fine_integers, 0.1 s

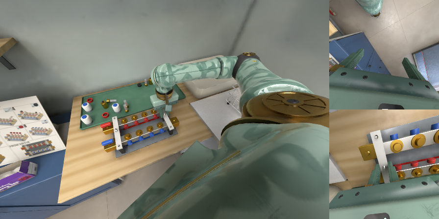R 358 -275 978, -2 1 -100, 32 95 0, 22. L 204 463 1123, 1 1 -100, -50 87 0, 110. Base. Head -42 50. Camera 110 -52 1410, 48 -43 -77, -67 -74 0
35819,-27483,97829,-5117,-30751,-111,2188,20408,46269,112297,-8126,30274,91,11000,0,0,0,-7319,8718

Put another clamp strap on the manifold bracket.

35841,-27479,97497,-5067,-30766,-123,1873,20434,46297,112275,-8125,30276,88,11000,6,9,2,-7312,8715
